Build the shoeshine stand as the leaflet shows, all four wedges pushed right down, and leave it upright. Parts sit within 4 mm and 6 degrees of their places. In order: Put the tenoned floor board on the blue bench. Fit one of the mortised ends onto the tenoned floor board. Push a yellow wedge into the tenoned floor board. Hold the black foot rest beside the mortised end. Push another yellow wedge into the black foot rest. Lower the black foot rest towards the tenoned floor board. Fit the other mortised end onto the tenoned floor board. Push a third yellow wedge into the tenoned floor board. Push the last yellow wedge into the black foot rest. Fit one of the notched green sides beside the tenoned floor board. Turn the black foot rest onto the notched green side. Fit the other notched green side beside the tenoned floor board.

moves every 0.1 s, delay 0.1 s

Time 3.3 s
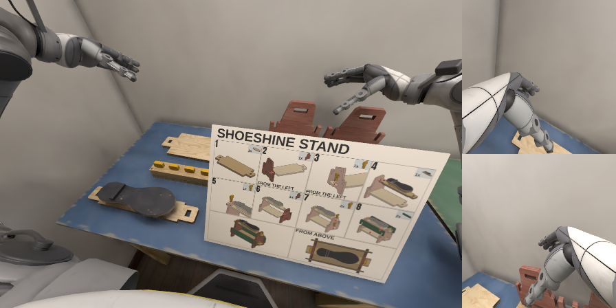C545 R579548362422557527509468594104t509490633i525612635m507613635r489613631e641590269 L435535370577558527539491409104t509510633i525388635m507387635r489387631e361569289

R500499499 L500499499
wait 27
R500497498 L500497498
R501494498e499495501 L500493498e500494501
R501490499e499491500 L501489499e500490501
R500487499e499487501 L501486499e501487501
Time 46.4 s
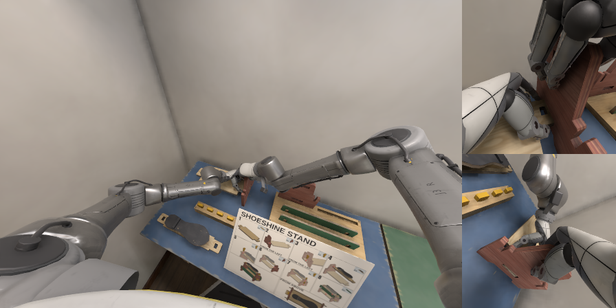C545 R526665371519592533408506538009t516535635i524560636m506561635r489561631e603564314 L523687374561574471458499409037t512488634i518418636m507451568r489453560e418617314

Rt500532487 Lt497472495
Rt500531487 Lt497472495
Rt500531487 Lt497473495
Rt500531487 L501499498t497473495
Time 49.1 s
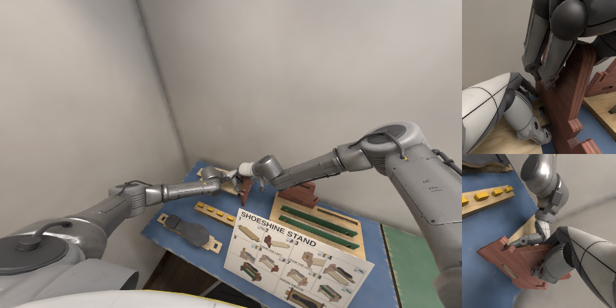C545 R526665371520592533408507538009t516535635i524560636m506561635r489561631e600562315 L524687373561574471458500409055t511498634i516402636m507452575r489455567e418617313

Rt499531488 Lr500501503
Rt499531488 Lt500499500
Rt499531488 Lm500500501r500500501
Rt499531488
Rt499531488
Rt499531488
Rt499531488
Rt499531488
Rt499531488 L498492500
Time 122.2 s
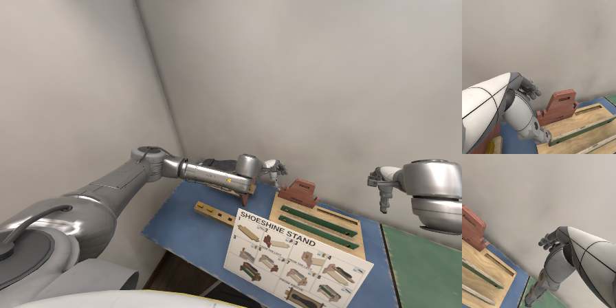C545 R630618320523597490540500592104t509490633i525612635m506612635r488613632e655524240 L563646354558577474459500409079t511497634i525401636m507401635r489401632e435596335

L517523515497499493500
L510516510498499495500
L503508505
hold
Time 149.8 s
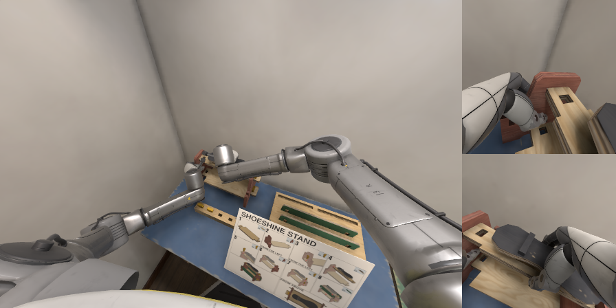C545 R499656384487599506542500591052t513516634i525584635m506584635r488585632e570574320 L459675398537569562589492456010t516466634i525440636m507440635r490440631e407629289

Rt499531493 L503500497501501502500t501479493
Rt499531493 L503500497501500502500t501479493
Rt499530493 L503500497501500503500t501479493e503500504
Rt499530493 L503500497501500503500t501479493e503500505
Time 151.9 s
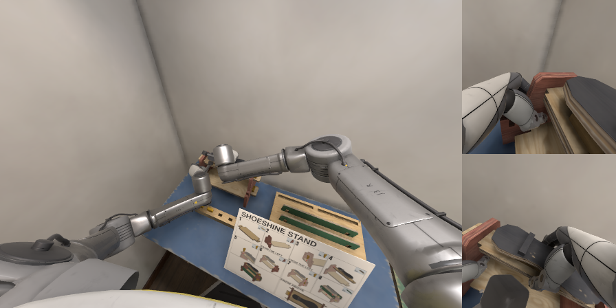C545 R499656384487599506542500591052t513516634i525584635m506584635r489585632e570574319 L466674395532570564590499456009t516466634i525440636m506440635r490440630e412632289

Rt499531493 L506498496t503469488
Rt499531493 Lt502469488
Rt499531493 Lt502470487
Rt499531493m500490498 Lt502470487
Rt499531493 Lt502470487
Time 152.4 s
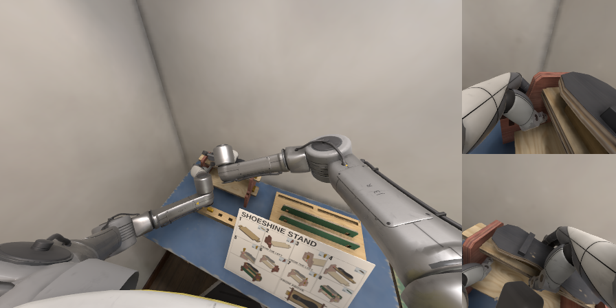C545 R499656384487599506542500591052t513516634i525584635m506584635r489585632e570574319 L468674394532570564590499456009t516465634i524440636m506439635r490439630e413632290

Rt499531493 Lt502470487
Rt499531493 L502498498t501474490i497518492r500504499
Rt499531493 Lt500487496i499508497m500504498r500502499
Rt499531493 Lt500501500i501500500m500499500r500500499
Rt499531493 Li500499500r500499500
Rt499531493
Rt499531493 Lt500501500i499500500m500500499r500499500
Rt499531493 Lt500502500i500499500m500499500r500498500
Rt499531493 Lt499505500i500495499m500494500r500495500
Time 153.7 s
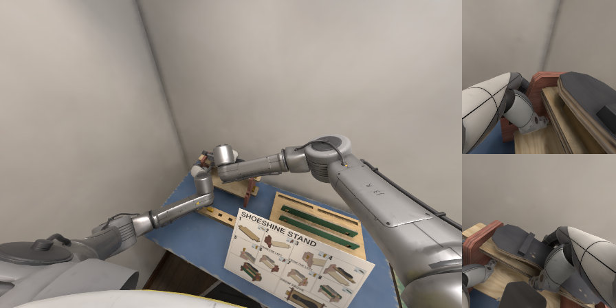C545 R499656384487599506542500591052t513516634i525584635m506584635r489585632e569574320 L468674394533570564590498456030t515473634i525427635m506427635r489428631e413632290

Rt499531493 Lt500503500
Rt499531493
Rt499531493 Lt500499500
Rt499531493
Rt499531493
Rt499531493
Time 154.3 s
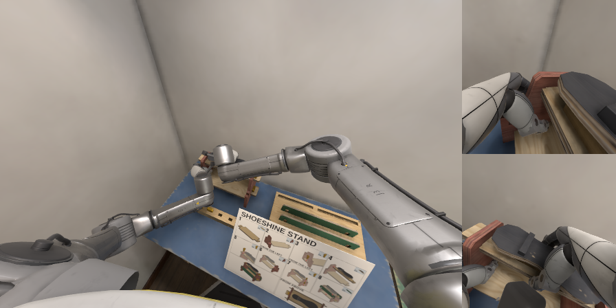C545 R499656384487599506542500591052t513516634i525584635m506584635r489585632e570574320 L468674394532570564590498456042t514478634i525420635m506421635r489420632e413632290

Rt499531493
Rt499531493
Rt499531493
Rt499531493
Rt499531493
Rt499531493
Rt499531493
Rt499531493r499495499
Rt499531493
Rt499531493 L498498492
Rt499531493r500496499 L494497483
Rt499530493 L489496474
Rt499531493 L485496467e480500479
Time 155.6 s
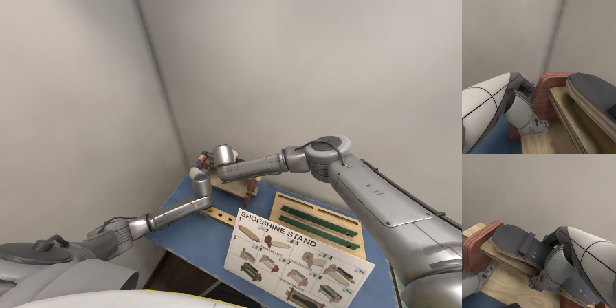C545 R499656384487599506542500591052t513516634i525584635m506584635r488585631e569574319 L466674389533570564590498456042t514478634i525420635m506421635r489420632e411632287

Rt499531493 L484495463e478498477
Rt499531493r500496500 L484495463e479498475
Rt499531493 L487496467e486501473
Rt499531493 L490497474e494506472
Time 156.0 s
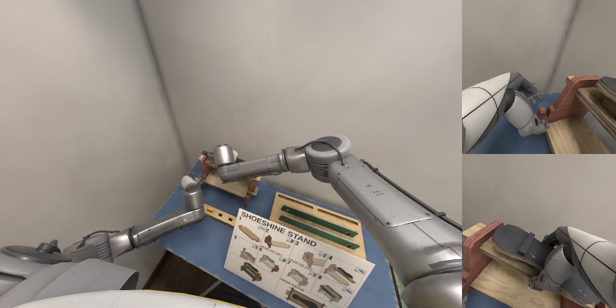C545 R499656384487599506542500591052t513516634i525584635m506585635r488585631e570574320 L459672374532570564590499456042t514478634i525420635m506421635r488420632e401632276

Rt499531493 L494498484e500506481
Rt499531493 L498499493
Rt499531493
Rt499531493
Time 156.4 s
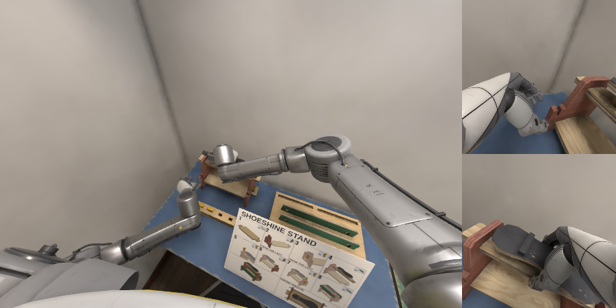C545 R499656384487599506542500591052t513516634i525584635m506584635r488585631e570574320 L457671369533570564590498456042t514478634i525420635m506421635r488420632e399634268

R501498499t499531493
Rt499531493
Rt499531493
Rt499531493 Lt499504501i499495501m500504498r500501499
Rt499531493 Lt498513502i497485502m499518487r500514493
Rt499531493 Lt496522501i495478501m500531465r500532474
Rt499531493 Lt496525499i494474498m501526455r500534453
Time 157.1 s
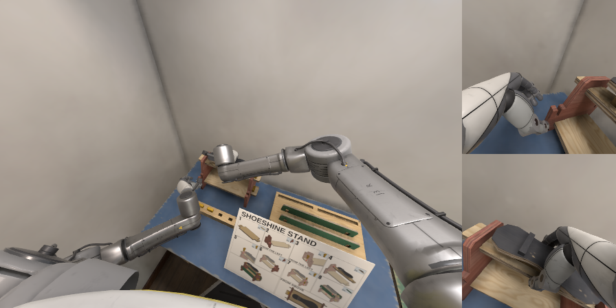C545 R499656384487599506542500591052t513516634i525584635m506584635r488585631e570574320 L457671369532570564590498456049t512487636i523410637m505433627r488429627e399634267

Rt499531493 Lt497519497i494483497m502512462r503519455
Rt498531493 Lm501503484r501506471
Rt498531493 Lm500501494r500499488
Rt498531493 Lm500500497r500500494
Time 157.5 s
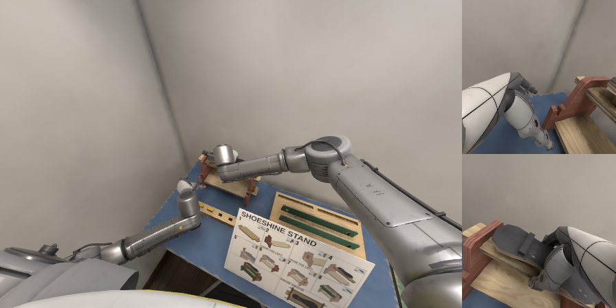C545 R499656384487599506542500591052t513516634i525584635m506584635r488585631e570574320 L457671369532570564590498456072t509509633i516388634m507453584r489457578e399634267

Rt498531493 Lr500499496
Rt498531493 L502497494498499501500t501494501i500503501
Rt498531493 L504494487495499501500t501491501i500507501m500500499r500500499
Rt498531493 L508492475493499503500t502489501i500510501
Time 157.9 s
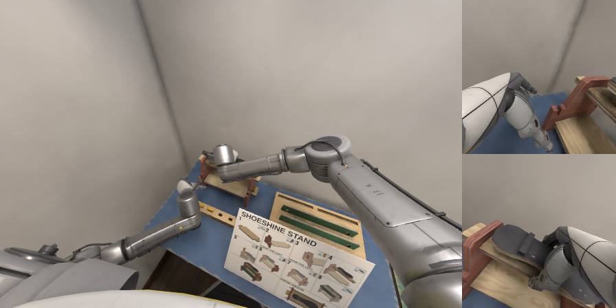C545 R499656384487599506542500591052t513516634i525584635m506584635r488585631e570574320 L457671368532571563590498457071t509509633i516389635m507453581r489456572e400634267

Rt498531493 L511493462491499505500t501490500i500510500e507505492
Rt498531493 L513500456490498507500t501491500i500509500e510507490
Rt498531493 L514512458491498507500t501491500i500510500e515510489
Rt498531493m500489497 L513519466492499506500t501490500i500510500e515510490
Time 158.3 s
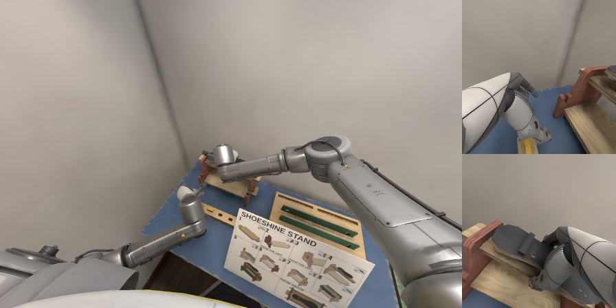C545 R499656384487599506542500591052t513516634i525584635m506584635r488585632e570574320 L461670354526580554591499458051t511495634i516402636m507453580r489456571e402636263

Rt498531493 L511520476493499503500t501491500i500510500e513508493
Rt498531493 L507514486495499502500t501491500i500510500
Rt498531493 L503506494t501491500i500510500
Rt498531493 Lt501493500i500505500
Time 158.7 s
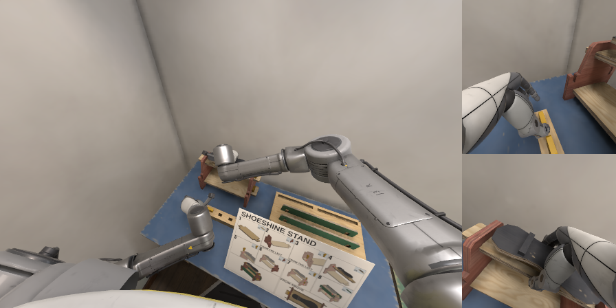C545 R499656384487599506542500591052t513516634i525584635m506584635r488585632e569574320 L464678343520586547592500460034t513484634i516415636m507453580r489456571e407639259

Rt498531493 Lt499503500
Rt498531493 Lt500495499i501510498m500500499r500500499
Rt498531493 Lt500500499i500502500m500500501r500501500
Rt498531493 Li500501500m500500501r499500500
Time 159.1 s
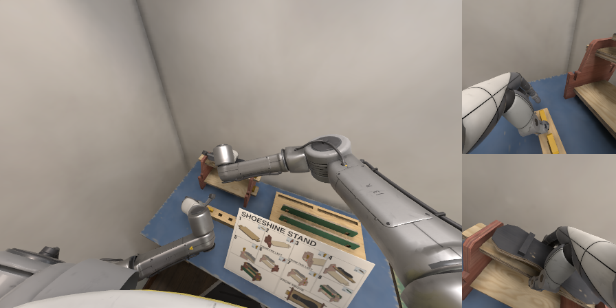C545 R499656384487599506542500591052t513516634i525584635m506584635r488585632e569574320 L465678343520586546592500460027t513480634i516422635m507453580r489456571e407640259

Rt498531493 L501500499t500499500i499496500m500500501r500500501
Rt498531493 Li500499500
Rt498531493
Rt498531493
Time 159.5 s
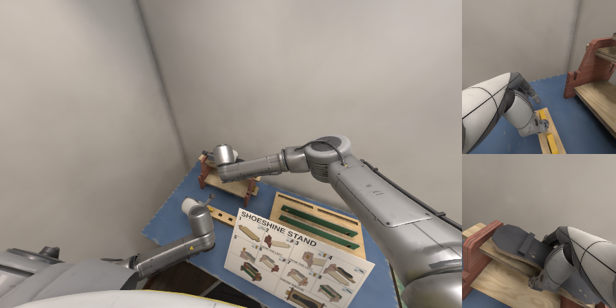C545 R499656384487599506542500591052t513516634i525584635m506584635r488585632e569574320 L465678343520586546592500460023t514477634i516422635m507453581r489457572e407640259

Rt498531493
Rt498531493
Rt498531493
Rt498531493 L500503499
Rt498531493 L500508499
Rt498531493 L501511498
Rt498531493 L501511498
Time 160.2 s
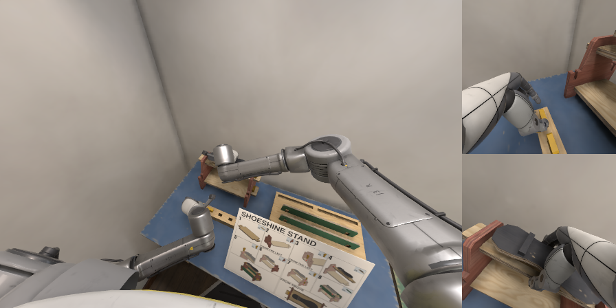C545 R499656384487599506542500591052t513516634i525584635m506584635r488585632e569574320 L464680343520587546592500460023t514476634i517422635m507453581r489457572e408640259

Rt498531493r501495499 L501510499
Rt498531493 L501509499
Rt498531493 L500505499
Rt498531493r500496499 L500501498
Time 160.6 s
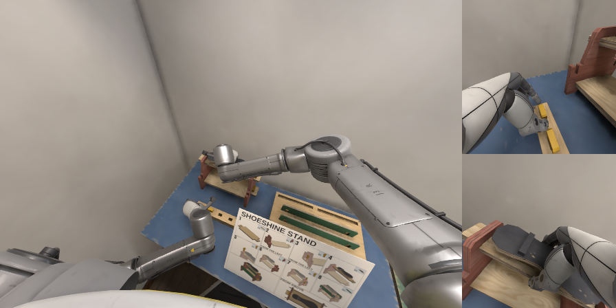C545 R499656384487599506542500591052t513516634i525584635m506584635r489585631e569574320 L465685343520586546592500460023t514476634i517422635m507453581r489457572e408640258

Rt498531493 Le498498504
Rt498531493
Rt498531493r500496500
Rt498531493
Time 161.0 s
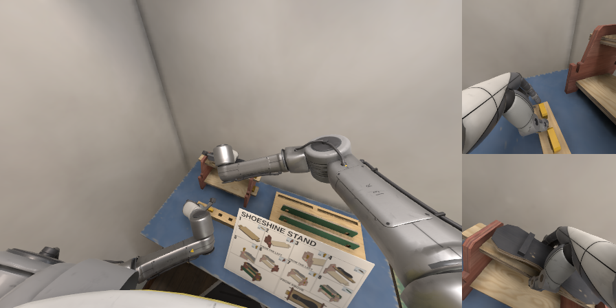C545 R499656384487599506542500591052t513516634i525584635m507584635r489585631e569574320 L464686343520586546592500460023t514476634i517422635m507453581r489457572e408640258

Rt498531493
Rt498531493
Rt498531493
Rt498531493 Lt501497500i500504500
Rt498531493 Lt501496500i500505500
Rt498531493i499484498
Rt498531493 Lt501497500i500503500
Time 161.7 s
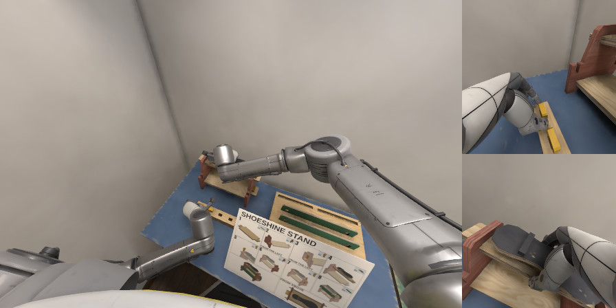C545 R499656384487599506542500591052t513516634i525584635m507584635r489585631e569574320 L465686343520586546592500460018t515473634i517426635m507453581r489457572e408640258

Rt498531493 Lt500496500i500506499m500500499r500500499
Rt498530493 Lt501487497i502514496m500500497r500500497
Rt498530493m500490497 Lt501481495i502520494m500500496
Rt498530493i499485497 Lt501484495i502516495r500500497
Rt498529493 Lt501485496i502515496m500500497r500500497
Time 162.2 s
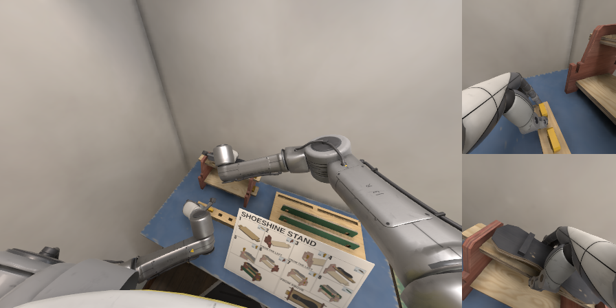C545 R499656384487599506542500591052t513516634i525584636m507584635r489585631e569574320 L465686343520586546592500460014t515471634i517429635m507453578r489457569e408640258

Rt498530493 Lt501486497i502513497m500500497r500500497
Rt498531493 Lt501487497m500500497r500500497
Rt498531493 Lt501488497i502512497m500500497r500500497
Rt498531493 Lt500490497i501511497m500500497r500499497
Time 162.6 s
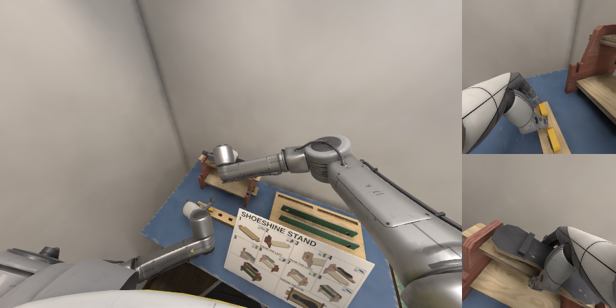C545 R499656384487599506543500591052t513516634i525584636m507584635r489585631e569574320 L465686343520586546592500460014t515471634i516428635m507453574r489456566e408640258

Rt498531493 Lt500491498i501510498m500500497r500499497
Rt498531493 L501492499t500492498i501509498m500500497r500499497
Rt498531493 L501482499t500491498m500499497r500499498
Rt498531493 L498476499500501499500t500492498i501508498
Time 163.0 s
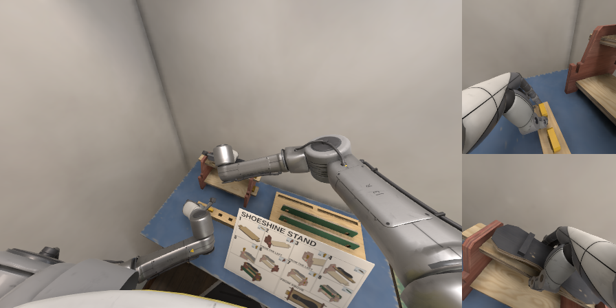C545 R499656384487599506543500591052t513516634i525584636m507584635r489585631e569574320 L465685343520586546592500460015t515472634i516428635m507453570r489455562e408640258

Rt498531493 L494473499501503499500t500492498r500498499e487494503
Rt499531493 L482482500503506497500t500492498m500499499e469485497
Rt499531493 L469495501505511494500t500491498e451473488
Rt499531493 L465502501506514493500t500490498i501509498e445465484
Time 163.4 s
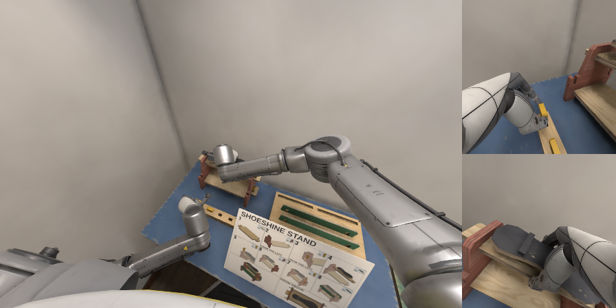C545 R498656384487599506542500591052t513516634i525584636m507584635r489585631e569574320 L459675343526584547589498454016t515472634i516428635m507452568r489453560e394633256

Rt499531493 L467503502506515494500t500490498e449461488
Rt499531493 L475502504505516495500t500490498
Rt499531493 L483501507503517496500t500491498
Rt499531493 L489499509502517498500t500492499
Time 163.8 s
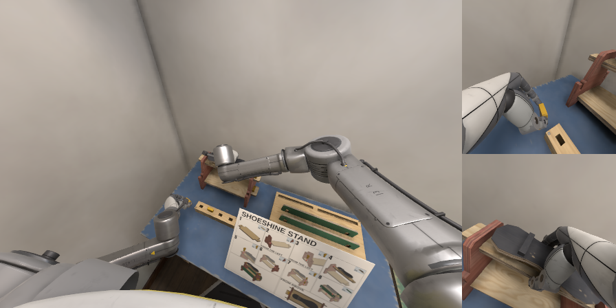C545 R499656384487599506542500591052t513516634i525584636m507584635r489585631e570574320 L449677345542579546578495437016t515472634i516428635m507451568r489453560e380621253

Rt499531493 L493499510502518499500t500492499i502508498
Rt499532493 L496499512501518499500t500492498e482476517
Rt499532493 L498499513501518500500t499493498i501507498e486477521
Rt499531493 L501498513500518501500t499493499i500506499m500500501
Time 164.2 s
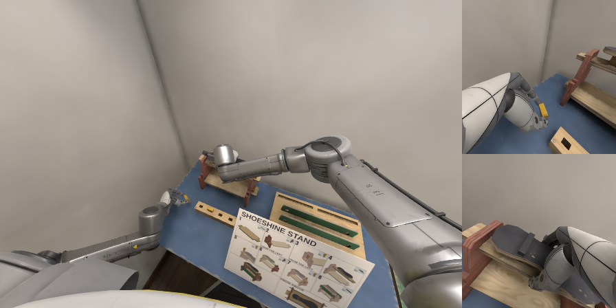C545 R499656384487599506542500591052t513516634i525584636m507584635r489585631e570574320 L446676350555577533556496417016t515472634i517428635m507451568r489453560e369608259

Rt499531493 L503498513500517501500t499492498
Rt499531493 L504498514500517501500t500490498i501509498
Rt499532493i499484497 L505497514500518501500t499492498i501508498
Rt499532493 L505497516500518502500t499493499
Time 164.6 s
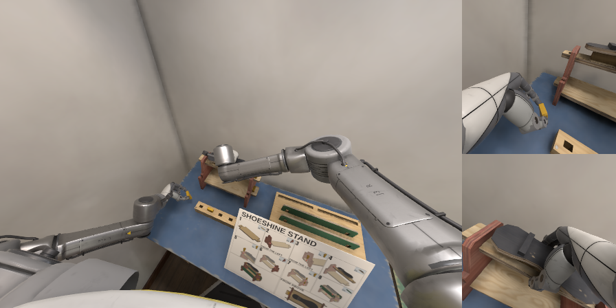C545 R499656384487599506542500591052t513516634i525584636m507584635r489585631e570574320 L447676355560578520536497407016t515471634i516428636m507451568r489453560e368603266

Rt499531493 L505497517500517502500t499493499r500501501
Rt499531493m499490498 L505496519500517502500t499493499i501507499
Rt499531493 L506495521500517501500t499493499i501506499m500501501
Rt499531493 L505494525501517501500t499494499i501505499m500501502r500500502
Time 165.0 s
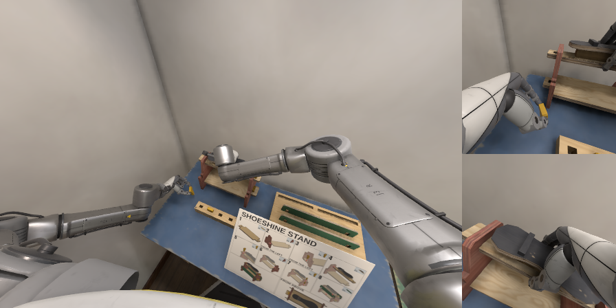C545 R499656384487599506543500591052t513516634i525584636m506584635r489585631e570574320 L450675363561579502507497400016t515472634i516428636m507451568r489454561e368595281

Rt499531493 L505493528501518502500t499496499i501504499m500501503r500501502
Rt499531493 L505492534500517502500t499497499m500500503r500501503
Rt499531493 L504490541501516502500t499497499i500503499m500500504r500501503
Rt499531493 L503488547501515502500t499497499m500500504r500501503e528490547
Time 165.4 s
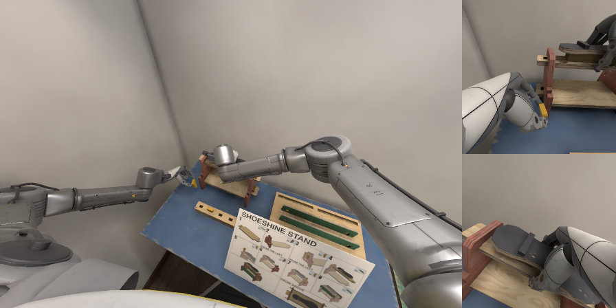C545 R499656384487599506542500591052t513516634i525584636m506584635r489585631e570574320 L452674374559580489484498401016t515472634i517428636m507453571r489455563e372589295

Rt499531493m500490498 L503487549501513501500t499494499i500505499e533495544
Rt499531493 L502488548501510501500t500491498i501508498m500500499r499500500
Rt499531493 L502488546502509501500t500489498i501510498m500500497r500499498
Rt499531493i499485497 L506495532502507501500t500490498r500499497
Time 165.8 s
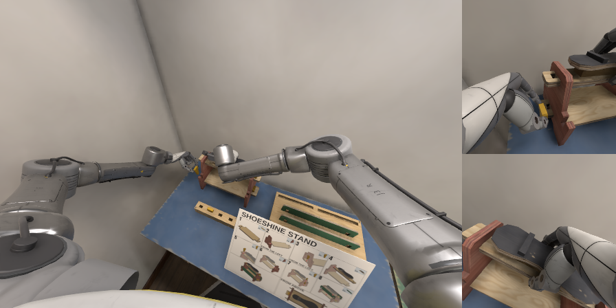C545 R499656384487599506542500591052t513516634i525584636m506584635r489585631e570574319 L453669394555581479465499406016t515472634i516428635m507453575r489456566e385586313

Rt499531493 L510504514501503501500t499491498i501509498m500500497r500499497
Rt499530493 L509506501t499493498i501508498m500500497r500499497
Rt499531493 Lt499494499i501507499m500499498
Rt499531493 L501500497t499494499i501506499
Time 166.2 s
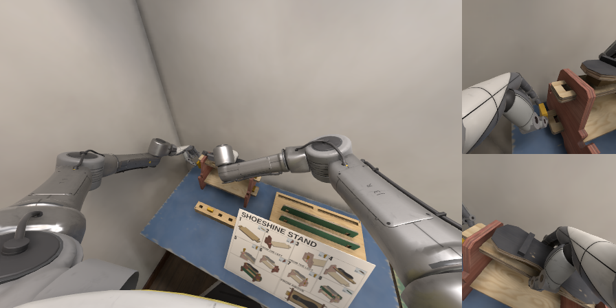C545 R499656384487599506542500591052t513516634i525584635m506584635r489585631e570574319 L455670403553581476459500409015t515472634i516428635m507453570r489454562e395588320

Rt499531493 Lt499494499m500500501r500500501
Rt499531493 Lt499495499i501505499r500501502
Rt500531493 Lt499496499i500504499m500500503r500501503
Rt500531493 Lt499497499i500503499r500501503
